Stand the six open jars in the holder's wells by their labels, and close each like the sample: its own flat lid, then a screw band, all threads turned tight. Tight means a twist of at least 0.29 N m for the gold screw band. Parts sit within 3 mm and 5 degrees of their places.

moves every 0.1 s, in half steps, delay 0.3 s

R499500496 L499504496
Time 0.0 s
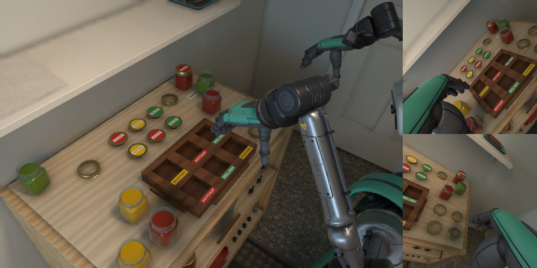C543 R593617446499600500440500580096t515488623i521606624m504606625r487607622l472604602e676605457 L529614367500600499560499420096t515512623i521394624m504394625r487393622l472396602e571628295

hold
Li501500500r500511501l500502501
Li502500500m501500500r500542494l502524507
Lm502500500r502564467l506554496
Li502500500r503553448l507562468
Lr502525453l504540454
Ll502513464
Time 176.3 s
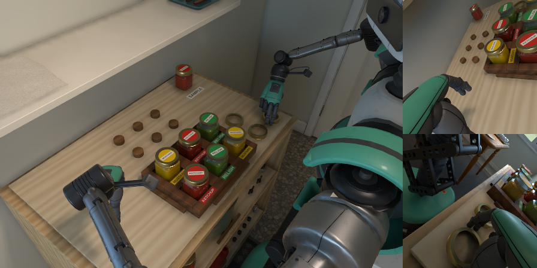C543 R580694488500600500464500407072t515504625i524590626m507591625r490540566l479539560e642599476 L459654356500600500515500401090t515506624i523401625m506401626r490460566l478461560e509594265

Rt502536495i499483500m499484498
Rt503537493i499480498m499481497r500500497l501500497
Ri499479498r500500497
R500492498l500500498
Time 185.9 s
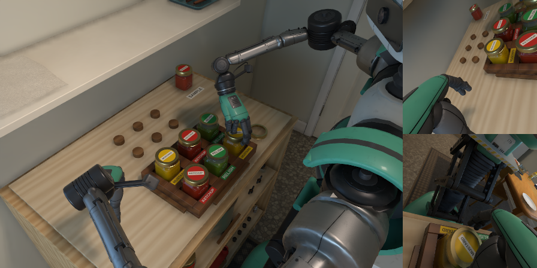C543 R536670436500600498572499431085t515497624i524597625m506597625r490540566l478539559e593598470 L458654356500600500515500401090t515506624i523401625m506401626r490460566l478461560e509594265

R502502500502472502500
hold
R500502502
hold
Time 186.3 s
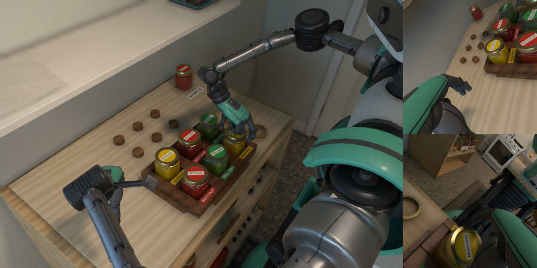C543 R536670436500600500592499460085t515497624i524597625m506597625r490540566l478539559e585596465 L458654356500600500515500401090t515506624i523401625m506401626r490460566l478461560e509594265

hold
R498504500t500502500i500498500m501497500
R498506500t500508500i500492500m501492500
R500504498500504500500t500509500
R500500498500510500500t500510501i499495501r500500499l501500499
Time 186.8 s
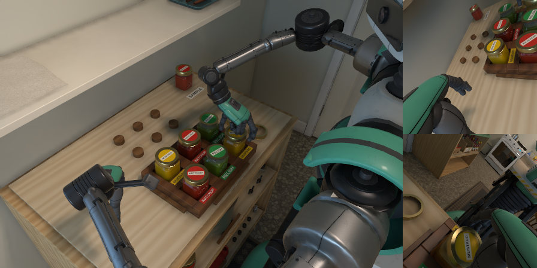C543 R536670436500600500592500460085t515497624i524597625m506597625r490540566l478539559e586596465 L458654356500600500515500401090t515506624i523401625m506401626r490460566l478461560e509594265

R500500500500524500500t501521499i499490500m499490499r500500497l501501498
R500502500500544498500t502533496i498483500m499484498l501500497e520496513
R502502500500572498500t503535495i499481499m499483498r500500497
R502502500500594500500t503536493i499480498m500481497r500500497l500500498
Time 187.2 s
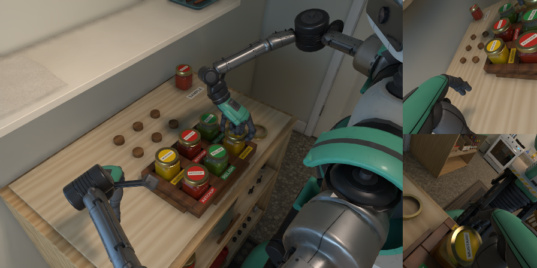C543 R536670436500600500588500452069t514506625i524590626m507589625r490540565l479539559e587596466 L458654356500600500515500401090t515506624i523401625m506401626r490460566l478461560e509594265

R502502500500604500500m500482497l501500498e577498538
R502502500500606500500r500500497l501501498
R502502500500606500500t503535494i498483499m500484497l501501498e592490532
R502500500498606500500t503531496i498485499m499486498r500501497l500500498
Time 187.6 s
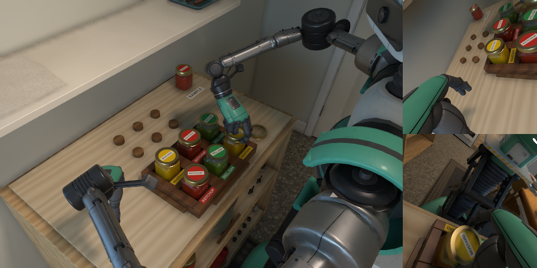C543 R536670436500600500544500410066t514507625i524588625m506587625r490540561l479539556e598596472 L458654356500600500515500401090t515506624i523401625m506401626r490460566l478461560e509594265

R500500498498606500500t503527497i498487500m499489499l500500498e588480518
R500500498500604500500t503523498i499489500m500490499r500501498l500500498
R499500496500592500500t502521498i499490500m500491499r500501498
R499502496500578500500t502520499i499490500m500492499l500501499
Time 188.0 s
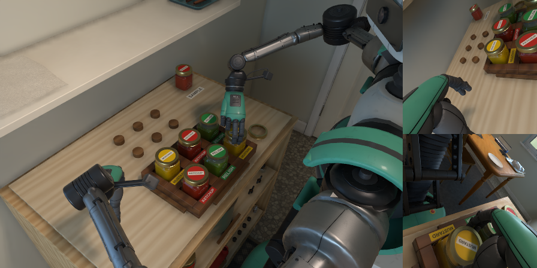C543 R536670437501600500468500405067t515506625i524588625m506587625r490540558l479540553e616594478 L459654356500600500515500401090t515506624i523401625m506401626r490460566l478461560e509594265

R499502496500568500500r500501499
R499500496500564500500t503522499r499501499
R501502496500562500500t503526498i499490500m500491499l500501499
R501502496500560500500t504529497i499489500m500490499r499501499
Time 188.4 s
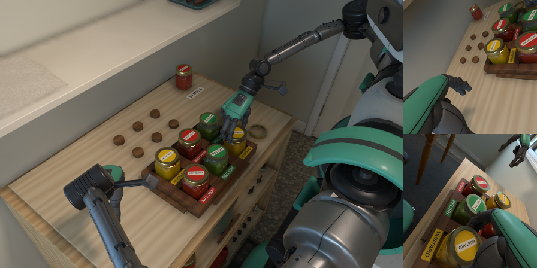C543 R536671437501600500420501440067t514505624i524587626m506587625r490541557l479541551e626589478 L459654356500600500515500401090t515506624i523401625m506401626r490460566l478461560e509594265

R499502496502564500500t505529497i499488500m500489499r500501499
R499504496502574500500t506529497
R498504498502584500500i499487499
R498504498502594500500t507529497e453526499
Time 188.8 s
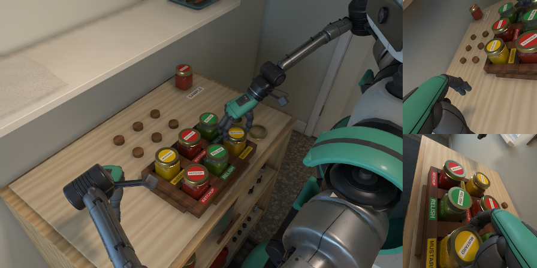C543 R537670436501600499403500475067t512505624i523587626m506587625r490542556l478542551e629590478 L459654356500600500515500401090t515506624i523401625m506401626r490460566l478461560e509594265

R498504498502602500500
R498504498502606498500t506528497
R497504496502608498500t506527498i499487500e393528479
R497504496502608498500t505526498i499488500m500489499
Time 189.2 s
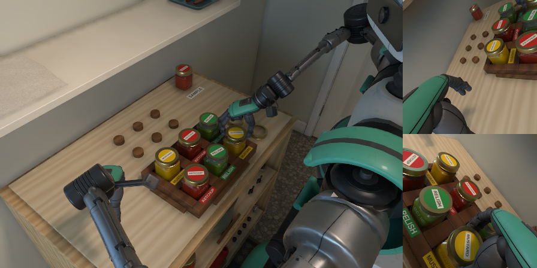C543 R537671436499600499411500546067t513506624i523588625m506587625r490543556l478542551e621596478 L459654356499600500515500401090t515506624i523401625m506401626r490460566l478461560e509594265

R497504496502606498500t505525498
R498504498501592496500t505526497e422532466
R498504498501572496500t509527497i498486499m500486498e437504472
R498502498501544496500t516527497i497486499m499484497
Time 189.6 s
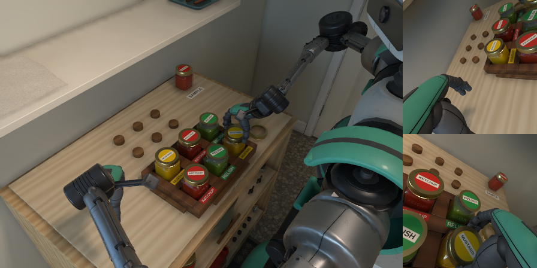C543 R536671436498600500468500595067t511507624i524588626m506588625r490543556l478542551e602604473 L459654356499600500515500401090t515506624i523401625m506401626r490460566l478461560e509594265

R498500498500520498500t521526498m499484498
Rt525524499m498485498
Rt524523498i495487499
Rt513519499i497490500m499488499
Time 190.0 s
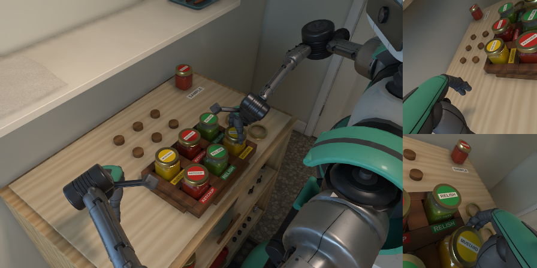C543 R536671436500600500500500600065t502509623i526588625m507589625r490543556l478542551e594605469 L458654356500600500515500401090t515506624i523401625m506401626r490460566l478461560e509594265

Rt502507500i499496500m500496500
R500498498t496500500i501500500m501500500
Rt496499500i500501500m500501500
R500496500t498499500i500502500m500501500
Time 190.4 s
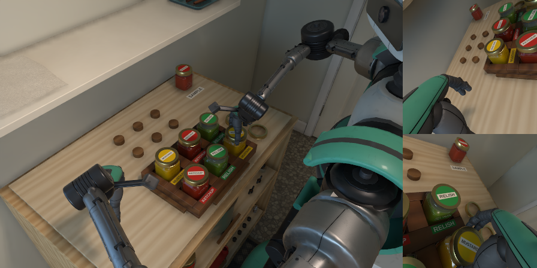C543 R536671436499600500500500600068t512507624i526588625m507590626r490543556l478542551e594605469 L458654356500600500515500401090t515506624i523401625m506401626r490460566l478461560e509594265

R502488500t499498500i500503500m500502500e494482501
R502478502t500495500i499505500m500504500r500500501l500500501e494468503
R506466513500494500500t503489500i498510500m500510500r500499504l500499503e510454511
R513458530500482500500t505486499i498510500m500513499r500497505l501497504e538450522
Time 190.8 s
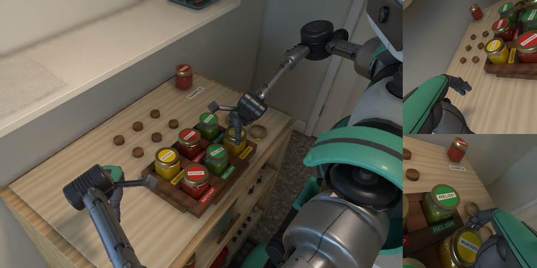C543 R536669436500600500502500600072t509505624i527591625m507592626r490543556l478542551e593604469 L458654356500600500515500401090t515506624i523401625m506401626r490460566l478461560e509594265

R520470549500456500500t505489499i498506500m499509499r500498506l500499504e579452536
R523490565500430500500i499503500m499503500l500499502e622470541
R520512574500414500500t502498500i499503500l500500502e649488534
R517532578500408502500r500500502e659498519
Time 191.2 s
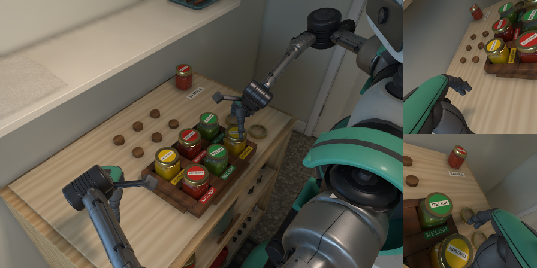C543 R538662442500600500487500599096t513491624i525602625m507605625r490540560l478539554e601594474 L458654356500600500515500401090t515506624i523401625m506401626r490460566l478461560e509594265

R511552579500406502500r500500502l501500502e644506503
R503562579500408502500r500500502e614506494
R500564575500414502500r500500502l501500502e573504490
R501560567498422502500r500500502l500500502
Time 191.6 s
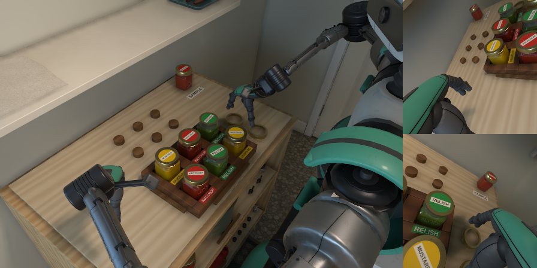C543 R542667458501600500429501571096t515489623i524603625m506604626r490540564l478539557e632594478 L459654356500600500515500401090t515506624i523401625m506401626r490460566l478461560e509594265

R499554559498434502500
R498544549501448504500
R498536539501458504500
R500532536500462502500
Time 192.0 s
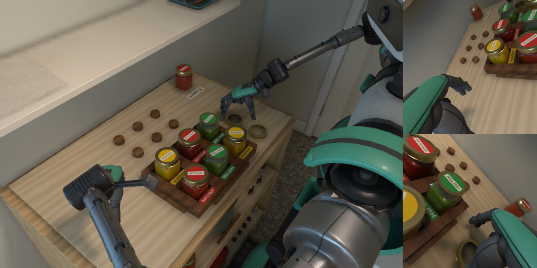C543 R542681473501600499401501516096t515489623i524603625m506604626r490540566l478539559e641594477 L459654356500600500515500401090t515506624i523401625m506401626r490460566l478461560e509594265

R497526533502468502500
R498522525500474502500e494520501
R500516512500482500500e502524500
R503508506e504510499
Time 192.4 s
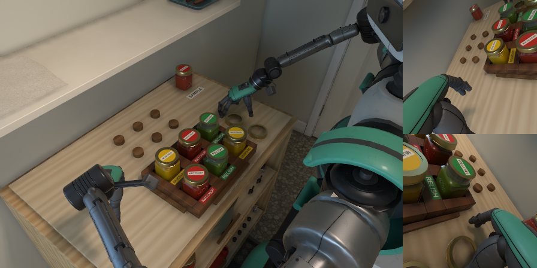C543 R542687480500600500400500491096t515489623i524603625m506604626r490540566l478539559e636594478 L459654356500600500515500401090t515506624i523401625m506401626r490460566l478461560e509594265

Re504498499
hold
hold
hold
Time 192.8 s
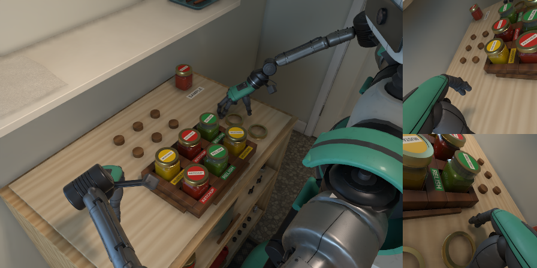C543 R542688481500600500401500485096t515489623i524603625m506604626r490540566l478539559e636597478 L459654356499600500515500401090t515506624i523401625m506401626r490460566l478461560e509594265

R500522502t500506501i500498500m500497500
R500538502t500512501i500492500m500491500
R500536502t500514501i500491500m500489500
R500522500t500511500m500489500
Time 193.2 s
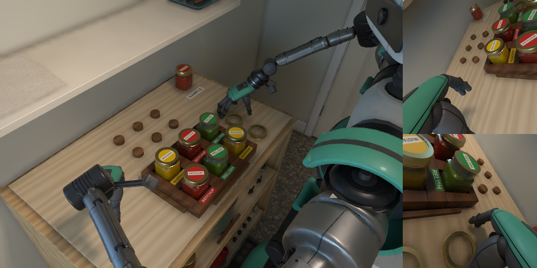C543 R542689481500600500401500485096t515490624i523602626m506604626r490540566l478539559e636597478 L459654356500600500515500401090t515506624i523401625m506401626r490460566l478461560e509594265

Rt500509500i500492499m500489500
R500504500t500504500i500492500m500495500
Rt500500499i500496500m501500500
Rt500508500i500499500m500498499r500500499
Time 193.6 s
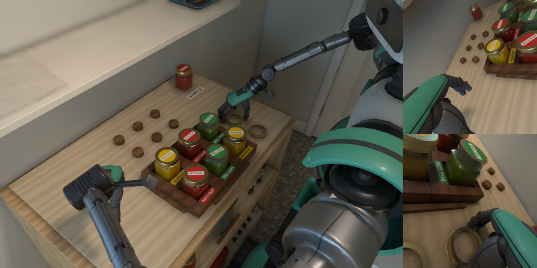C543 R542694481500600500401500485071t515505625i523592626m506591626r490540566l478539559e634599478 L459654356500600500515500401090t515506624i523401625m506401626r490460566l478461560e509594265

Rt501524499i499494501m500491499r500500497l501500498
Rt502537495i499486500m500484498
Rt503537493i499482499m500482497r500500497l501501497
R500496500i499480499m500480497r500500497
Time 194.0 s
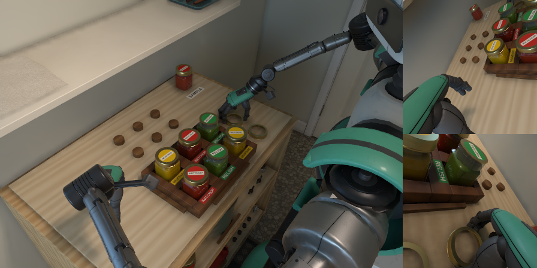C543 R542694481500600500401500485068t515508625i524590626m506590625r490540564l479539558e634600478 L459654356500600500515500401090t515506624i523401625m506401626r490460566l478461560e509594265

R500484500500498500500r500500497l500500498
R495462495500486500500t502533494i498482499m500481497r500500497l500500498
R485442484500468500500t502530496i498484500m500484498r500500497l500500498
R473424474500454500500t501525497i498487500m500487499l500501498
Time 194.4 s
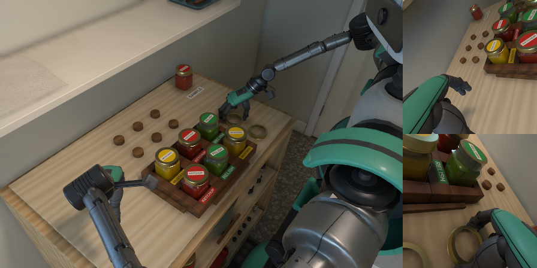C543 R542693481500600500401500485066t515509625i524590626m506590625r490540562l479540556e635599478 L458654356500600500515500401090t515506624i523401625m506401626r490460566l478461560e509594265

R464412465500446500500t501520498i499490500m500489499r500501497l500501498e476482502
R456408456500440500500t501517499i499491500m500491499l500501498e458478503
R452412451498438500500t501516499i499492500l500501498e442478503
R446434444498440500500t501518499i499491500m500490499r500501499e423486500
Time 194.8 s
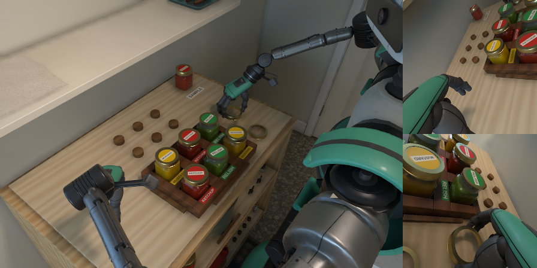C543 R536674475500600500413500451067t515508625i524590626m506590625r490541558l478541553e633597478 L459654356500600500515500401090t515506624i523401625m506401626r490460566l478461560e509594265

R437458435500440500500t502526497i499487500m500487498e408494495
R434482432500446500500t502530496i499486500m500485498r499501499e396502486
R438506433500452498500t502531495i499485500r499501499e401512480
R451512449500464500500t502532495i498484499m500484498e422510478
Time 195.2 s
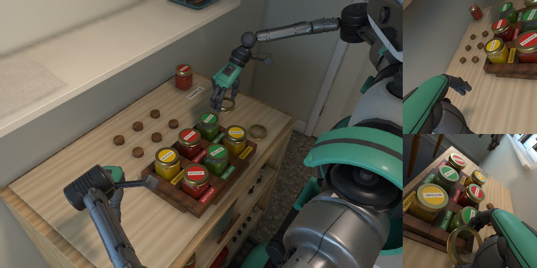C543 R526662465499600500438500422067t515507625i524589626m506589625r490541557l478542551e618594478 L458654356499600500515500401090t515506624i523401625m506401626r490460566l478461560e509594265

R470516466500478500500t502531495r500501499
R485508484500488502500t502529496i498485500
R495504493t502528496i499486500m500485498
Rt502527497i499487500m501486499
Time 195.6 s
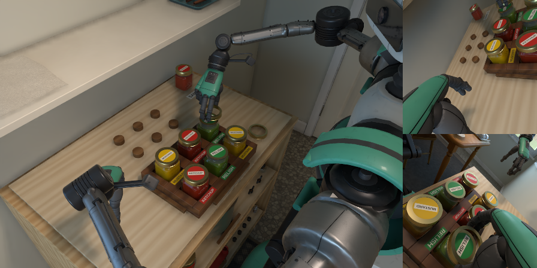C543 R515663454500600500461500408067t515508625i524589625m506589625r490542556l478542551e601596474 L458654356500600500515500401090t515506624i523401625m506401626r490460566l478461560e509594265

R500502500t501526497m501487499
Rt501525497
R502510502
R503522506
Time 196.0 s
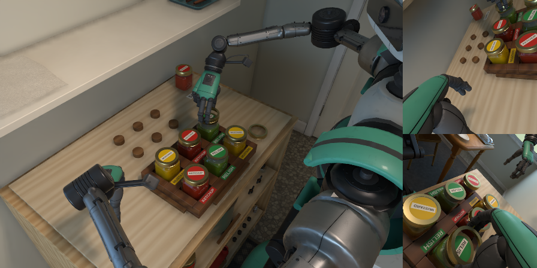C543 R514664453500600500464500407067t515508625i524589626m506589625r490543556l478542551e600597473 L459654356500600500515500401090t515506624i523401625m506401626r490460566l478461560e509594265

R503526506
R502522502
R500516500
R500512500
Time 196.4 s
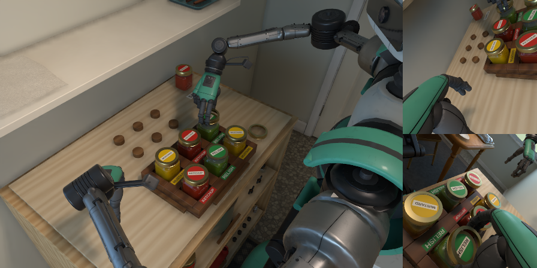C543 R515667453500600500463500407067t515508625i524589626m506589625r490543556l478542551e600598473 L459654356500600500515500401090t515506624i523401625m506401626r490460566l478461560e509594265

R500506500500514500500
R502506502500538500500
R502506502500564498500e550476518
R502506502500584498500
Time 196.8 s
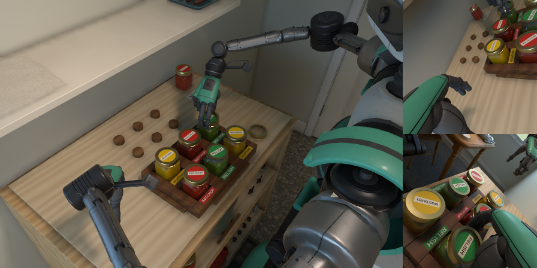C543 R515669453500600500460500408067t515508625i524589626m507589625r490543556l478542551e601599473 L459654356500600500515500401090t515506624i523401625m506401626r490460566l478461560e509594265

R502506502500586500500e549452514
R502506500500572500500
R502506500500560500500e508438499
R502506500500554500500
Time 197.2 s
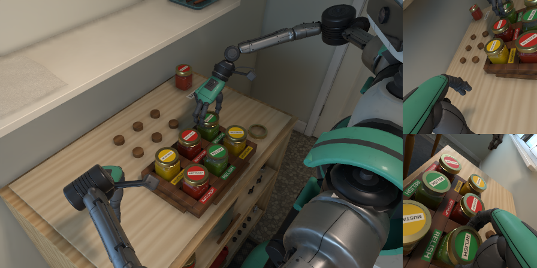C543 R515669453500600500419500441067t515508625i524589626m507589625r490543556l478542551e611593476 L459654356500600500515500401090t515506624i523401625m506401626r490460566l478461560e509594265

R502506500500552498500e493452493
R502506500500552498500e504486499
R502506500500552498500t503525497i498487500e515518506
R502506500500552500500e515542508
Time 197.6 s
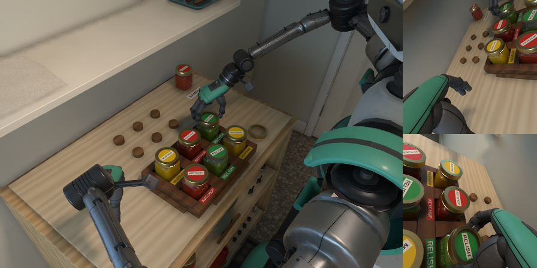C543 R515669453500600500402500478067t515508625i524589626m507589625r490543556l478542551e611582476 L459654356500600500515500401090t515506624i523401625m506401626r490460566l478461560e509594265

R502506500500564498500
R502506500500586498500
R500506500502600498500
R500508500502606498500
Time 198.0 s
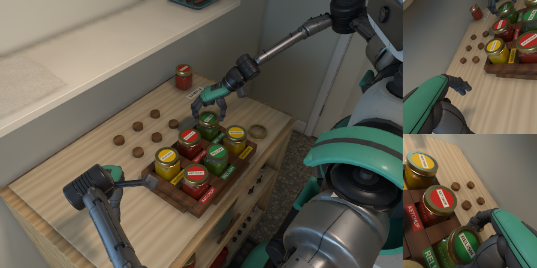C543 R515669453500600499402500518067t515508625i524590626m507590625r490543556l478542551e612588477 L459654356500600500515500401090t515506624i523401625m506401626r490460566l478461560e509594265

R500506500502606498500e423520474
R500506500500606498500
R500508502500606498500e414516459
R500508502499606496500e418512455
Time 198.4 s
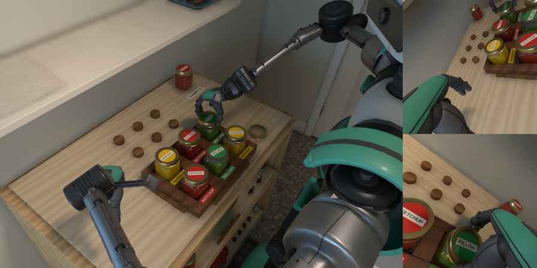C543 R515669453499600500447499585067t516507625i524589626m506589625r490543556l478542551e601594474 L459654356499600500515500401090t515506624i523401625m506401626r490460566l478461560e509594265

R500506502499606496500e425518451
R500506502499608496500
R500506500499598496500
R502508500499580496500i498489500m500489499e457512462
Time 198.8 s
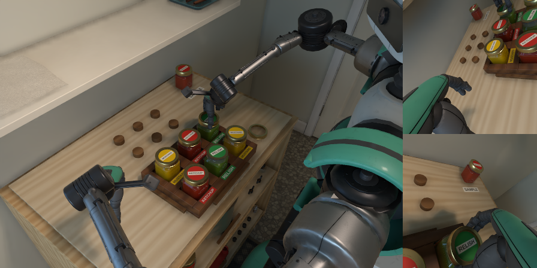C543 R515669453498600501521500598067t515507624i524588626m506588625r490543556l478542551e585597465 L459654356499600500515500401090t515506624i523401625m506401626r490460566l478461560e509594265

R502506502498554498500e472492476
R502506502498526498500
R502506502
hold
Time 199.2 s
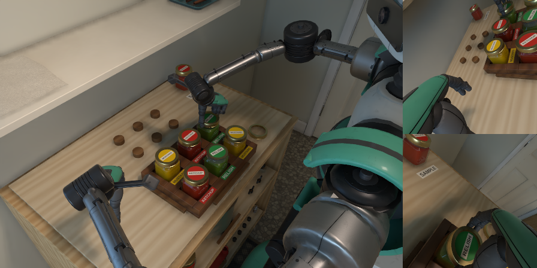C543 R515669453500600501563499577067t515507624i524589626m506588625r490543556l478542551e576601457 L459654356500600500515500401090t515506624i523401625m506401626r490460566l478461560e509594265

hold
R502504502t501513499i499494500m500494499
R502504502498498500500t499500500i500499500m500499500
R502504500498478500500t500499500i500501500m500501500
R502504500500454500500t500499500i500502500m500502500
R502502500500428500500t500499500i500503500m500503500e531472531
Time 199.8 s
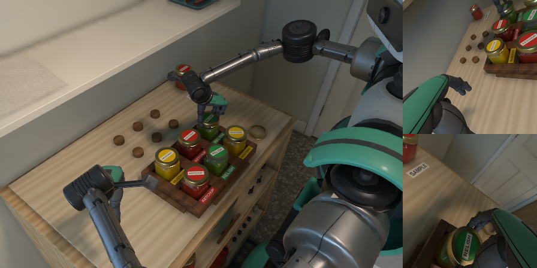C543 R515669453500600501566500576068t515505624i523589626m506588625r490543556l478542551e576600457 L458654356500600500515500401090t515506624i523401625m506401626r490460566l478461560e509594265

R502502500500410500500t500499500i500503500m500503500
R504502499500400500500t500492500i500507500m500507500r500500503l501498502e556462544
R504502499498398500500i500505500m500505500r500499503l501498503
R502500500498400500500t500495500i500503500r500498507l501498506
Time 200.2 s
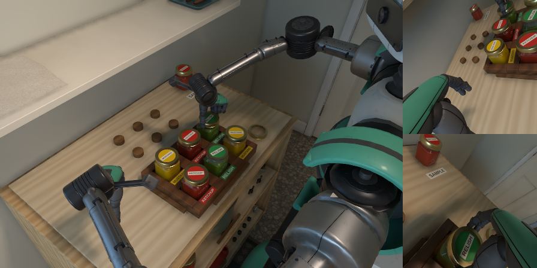C543 R515670453500600501523499597074t515503624i524592626m506591625r490543556l478542551e582596463 L458654356500600500515500401090t515506624i523401625m506401626r490460566l478461560e509594265

R502502500500400500500r500499504l500499505e573474539
R500502502500400502500t500501500l500499503
R500502502498400502500m501500500r500500502l500500502e580480530
R500500502498400502500
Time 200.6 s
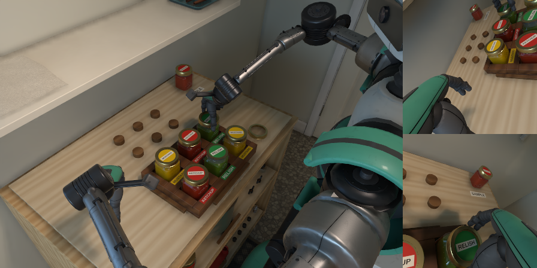C543 R515670453500600500460500592086t515496624i524596626m506596625r490541561l479539555e596590471 L459654356500600500515500401090t515506624i523401625m506401626r490460566l478461560e509594265

R500500502498402502500r500500502l501500502
R500502502498416500500r500500502e534476507
R498500502498434502500e510460498
R498500502498442502500l500500501
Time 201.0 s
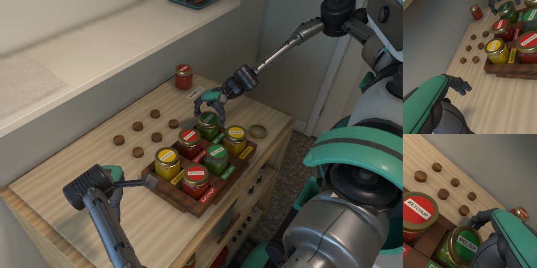C543 R516670453500600500405500532085t515497624i524596626m507596625r490541564l479539558e610587476 L459654356500600500515500401090t515506624i523401625m506401626r490460566l478461560e509594265

R497500505500446500500r500499501
R496500503500448502500e505516503
R498500502500454502500e516548510
R502502502498470500500
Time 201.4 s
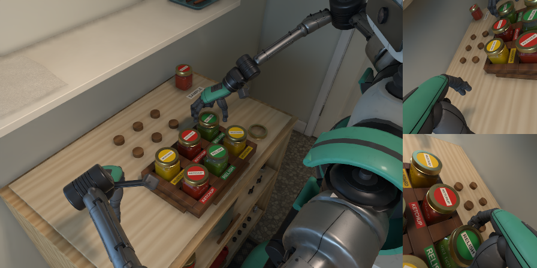C543 R515670453501600500401501487085t515497624i524596626m507596625r490541565l479539560e610580475 L458654356500600500515500401090t515506624i523401625m506401626r490460566l478461560e509594265

hold
hold
hold
R500506500t500504500i500498500m500497500
